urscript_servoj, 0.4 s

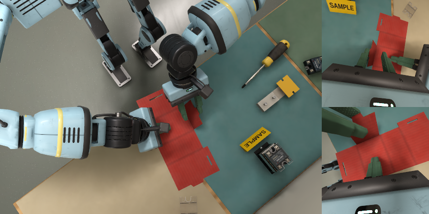R joints -55 132 57 106 -76 29 -24, 524 -157 17, 21 54 -81, 93 -36 1, 0. L joints 110 6 -95 96 -131 78 85, 538 -76 65, 55 -14 -82, -19 -98 4, 36. Torso joints 417. Base. Camera 611 -236 894, -16 12 -98, 60 80 0
servoj([-0.9530, 2.3122, 0.9887, 1.8433, -1.3230, 0.5066, -0.4106]) # right
rq_move(255) # right
servoj([1.9212, 0.1115, -1.6575, 1.6725, -2.2785, 1.3593, 1.4838]) # left
rq_move(171) # left
set_torso([0.417])
set_base([0.000, 0.000, 0.0000])

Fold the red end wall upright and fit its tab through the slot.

servoj([-0.9620, 2.3198, 0.9873, 1.8357, -1.3226, 0.5033, -0.4121]) # right
rq_move(254) # right
servoj([1.8865, 0.0954, -1.7219, 1.7338, -2.4122, 1.3924, 1.5824]) # left
rq_move(215) # left
set_base([0.000, 0.000, 0.0002])
